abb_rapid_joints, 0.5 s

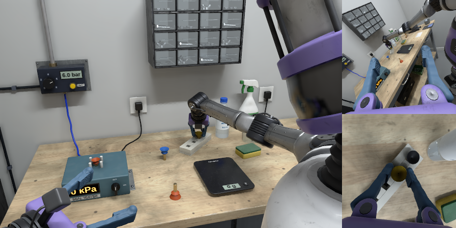R joints 64 49 -41 40 -144 76 49, 601 -700 56, 19 -43 -88, -90 -43 1, 29. L joints 35 33 -14 121 -65 69 -51, 385 87 306, -8 -99 -7, -96 10 -28, 100. Torso joints 273. Camera 74 360 608, 50 -78 -36, -84 -54 -2
T_ROB_R: MoveAbsJ [64.1,48.8,-40.6,40.3,-144.2,76.4,48.5], vmax, fine, tool0;
T_ROB_R: g_MoveTo 28.8;
T_ROB_L: MoveAbsJ [34.9,32.6,-14.3,121.3,-64.9,68.7,-50.8], vmax, fine, tool0;
T_ROB_L: g_MoveTo 100.0;
Set_torso [273.5];

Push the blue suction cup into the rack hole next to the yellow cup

T_ROB_R: MoveAbsJ [63.6,48.9,-40.5,40.4,-144.0,75.9,48.8], vmax, fine, tool0;
T_ROB_R: g_MoveTo 48.9;
